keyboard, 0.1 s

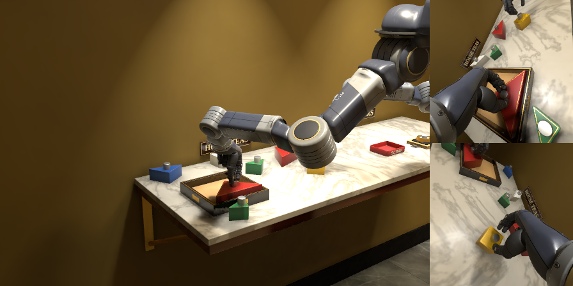R 360 524 1513, 0 100 0, -100 0 4, 37, tips 15 21 124, 24 72 125, 6 73 125, -10 40 66, -21 39 60. L 50 533 1271, 2 100 0, -30 1 -95, 22, tips 14 -28 125, 24 -64 126, 6 -65 126, -10 -43 56, -22 -42 51. Base. Camera 615, 0 31 95, 100 1 0

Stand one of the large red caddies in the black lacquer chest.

R> x1 L> a1 r12 w10 q2 z15 thumb 0 2 0 index 0 -2 0 middle 0 -1 0 ring 0 -1 2 little -1 0 4
